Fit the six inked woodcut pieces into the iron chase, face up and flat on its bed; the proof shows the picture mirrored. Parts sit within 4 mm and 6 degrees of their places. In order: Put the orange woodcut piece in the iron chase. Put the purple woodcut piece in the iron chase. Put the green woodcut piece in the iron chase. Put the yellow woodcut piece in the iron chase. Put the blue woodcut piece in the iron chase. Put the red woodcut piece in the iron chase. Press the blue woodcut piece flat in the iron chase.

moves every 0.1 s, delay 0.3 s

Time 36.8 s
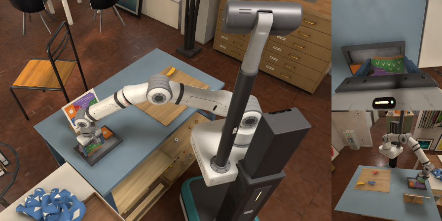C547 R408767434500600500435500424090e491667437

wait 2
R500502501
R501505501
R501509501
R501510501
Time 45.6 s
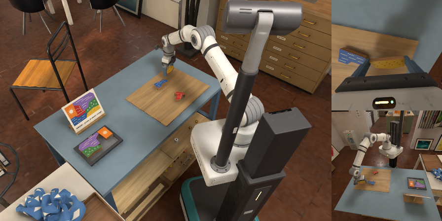C547 R498766587500600500537500593098e539660521

R470493447500474500500
R470494446500473500500
R470495446499473500500
R470496446499472500500
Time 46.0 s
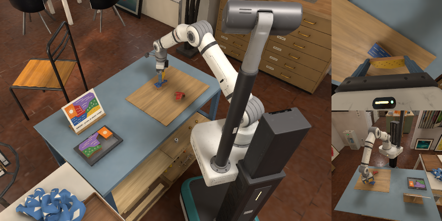C547 R487762566500600500503500600098e534648509

R470497446499472500500
R470496446500472500500
R470497446500472500500
R470498447500472500500
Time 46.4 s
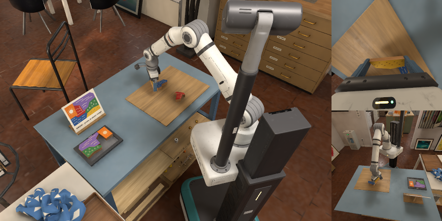C547 R475760544500600500464500593098e527641497

R470499447499472500500
R470499446499472500500
R470499446499472500500
R469499446500472501500
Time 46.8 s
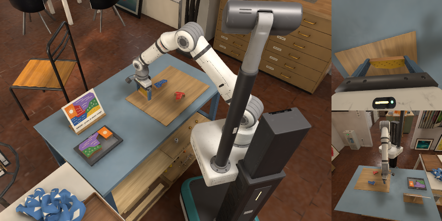C547 R463759521500600501430500572098e521638485

R469500446500472501500
R470501446500471500500
R470501446499471500500
R470501447499472500500
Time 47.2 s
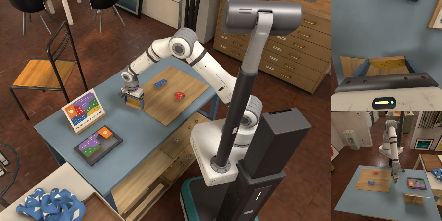C547 R450759499500600500408500538098e514637473

R470502447500472500500
R470503446500471500500
R470503446500471501500
R470503447499472501500
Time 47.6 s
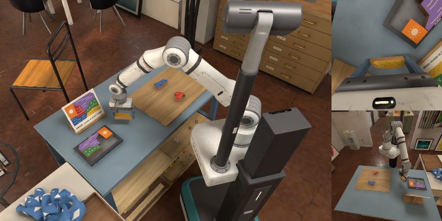C547 R438759477501600500400501498098e508640462

R470505447499472500500
R470507446500472500500
R472508450500474501500
R477508457500478501500
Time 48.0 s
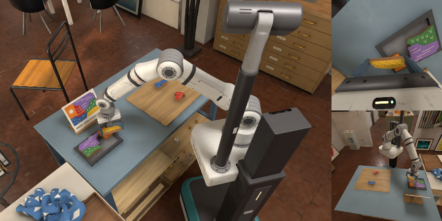C547 R426761454500600500409500458098e502646450

R482509467499484500500
R487509477499489500500
R492508487500494500500
R497506494500497501500
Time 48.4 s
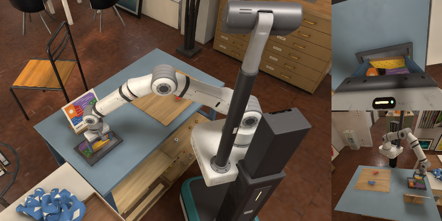C547 R416764435500600500429500429098e496656439

R499503498
hold
hold
R500500500
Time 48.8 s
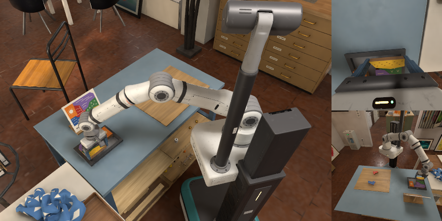C547 R413767430500600500435500424098e493662435

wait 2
R500502501
R500504501
R500506501
R500507501
R499507502
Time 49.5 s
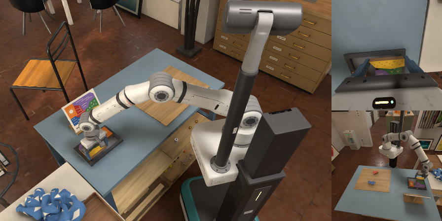C547 R413768430500600500435500424098e493662435

R498506503
R499507502
R500508500
R501508498
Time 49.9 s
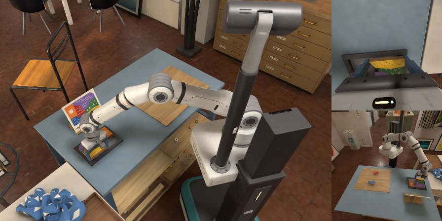C547 R413771430500600500435500424098e492664435

R500506497
R500505498
hold
R501501499
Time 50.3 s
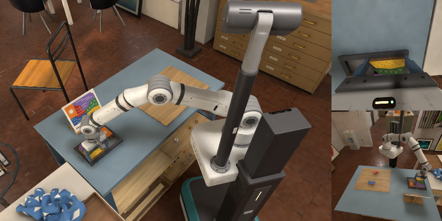C547 R413774430500600500435500424098e491666436

hold
hold
R501500499500500500511
hold
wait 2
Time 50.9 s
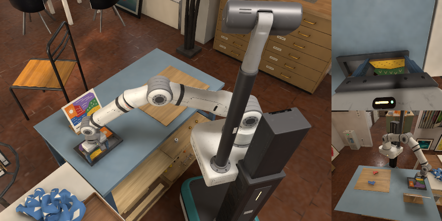C547 R413775430500600500435500424098e491667435

hold
hold
R500497500
R500490500
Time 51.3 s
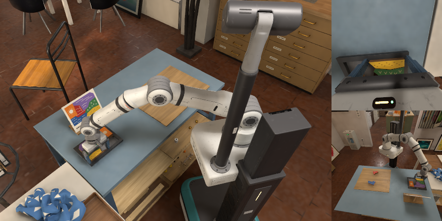C547 R413775430500600500435500424109e491666435

R502483504
R506480511501502501500
R511480523502506504491
R517482535504511508500
R521485543506514510482
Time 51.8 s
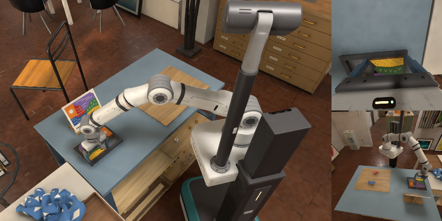C547 R413771430500600500435500424109e492664435

R522488545506516510500
R521490545506516510486
R521492544505516510500
R522493544505517509493
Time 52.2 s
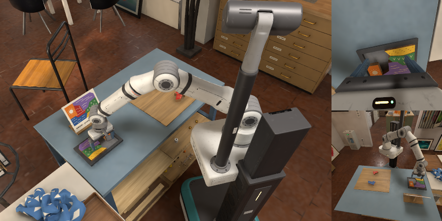C547 R419764443490599506426497433097e499650441

R523494545505518508500
R523495546505518507494
R524495546504518507500
R525496546504518506493
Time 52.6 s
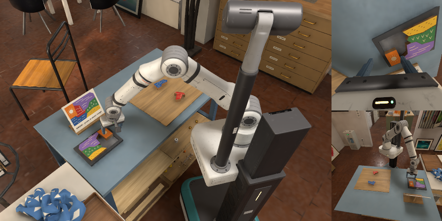C547 R428761462479596516413489452076e506639447

R526497547503519505500
R525497547503519505494
R526497548503519504500
R527498547503520502493
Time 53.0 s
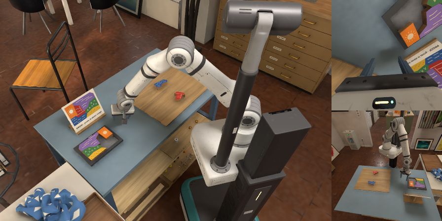C547 R437759481475593528405482475063e511634454

R528498548502520501500
R528499548502520500500
R528499547501520499500
R528500546501520498500
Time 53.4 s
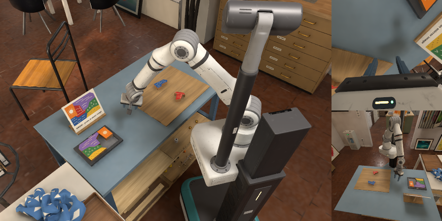C547 R448758501479590537403477500050e515632462

R529501546501519496500
R529502545501519495500
R528502544501519494500
R528502543501519493500
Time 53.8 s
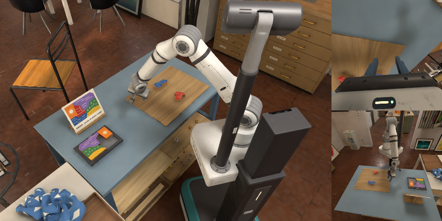C547 R459758520491590543407477528050e518633471

R528503543500518492500
R528503542500517491500
R528504541500517490500
R526506537500516490500
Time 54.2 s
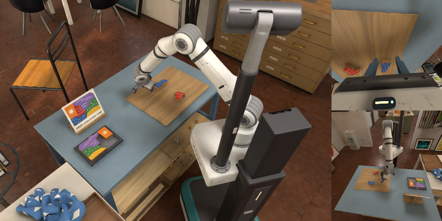C547 R470759539510589544416484552050e518638481

R523508533500514491500
R518508526501511492500
R513508519501507494500
R508508512500504497500
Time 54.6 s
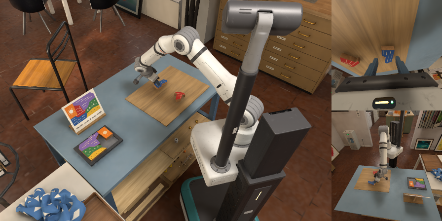C547 R481760556532587538429495571050e517647492

R505506506500502499500
R502503502
hold
hold
